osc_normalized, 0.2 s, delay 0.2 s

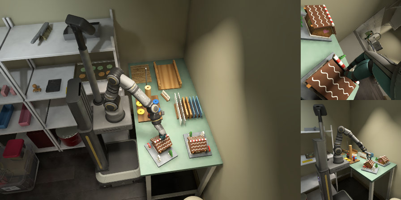R 356 -276 975, -7 -16 -98, 36 -93 13, 0, tips 13 30 104, 14 48 105, 6 37 55. Base. Camera 176 -985 2243, 10 64 -77, 99 -17 -1

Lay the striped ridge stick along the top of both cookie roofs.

[0.000, 0.000, 0.000, 0.000, 0.000, 0.000, 1.00, 0.000, 0.000, 0.000, -0.003, 0.006, 0.003, 0.000, 0.000, 0.000, 0.000, 0.000, 0.000]
